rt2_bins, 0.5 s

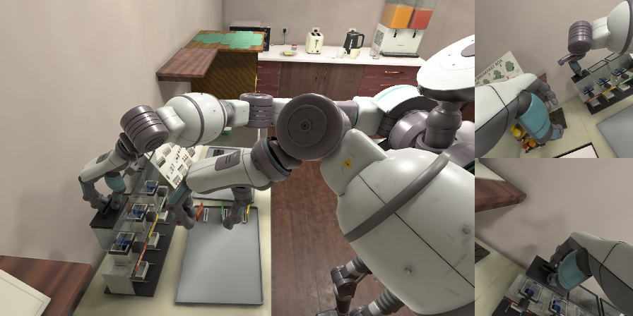R 970 -37 347, 7 0 -100, 98 -20 7, 9, tips 21 45 153, 33 74 154, 9 73 154. L 716 187 491, 16 -3 -99, -97 20 -16, 50, tips 21 -23 153, 34 -93 154, 9 -93 154. Base. Camera 727 517 867, -15 -79 -59, -98 18 1

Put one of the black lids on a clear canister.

0 129 126 124 130 131 128 255 128 128 128 128 128 128 128 128 128 128 128 128 128 128 128 149 128 128 128 128 128 128 128 128 128 128 128 128
